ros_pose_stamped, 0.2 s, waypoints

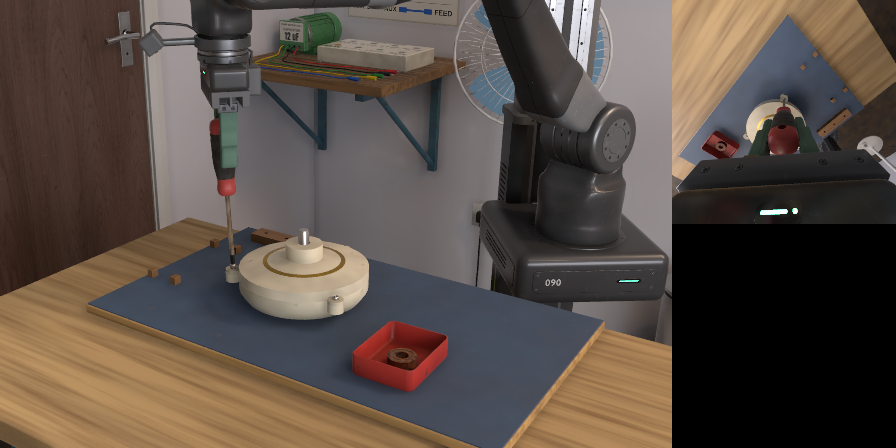R 365 -590 218, -1 0 -100, -98 -20 1, 31. Camera 1434 -517 529, -93 6 -36, 6 100 1
pose: {position: {x: 0.3649, y: -0.5905, z: 0.2184}, orientation: {x: 0.775, y: -0.632, z: -0.002, w: 0.004}}
gripper: {position: 0.0315}

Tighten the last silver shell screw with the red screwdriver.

pose: {position: {x: 0.3649, y: -0.5909, z: 0.2151}, orientation: {x: 0.777, y: -0.629, z: -0.001, w: 0.004}}
gripper: {position: 0.0218}
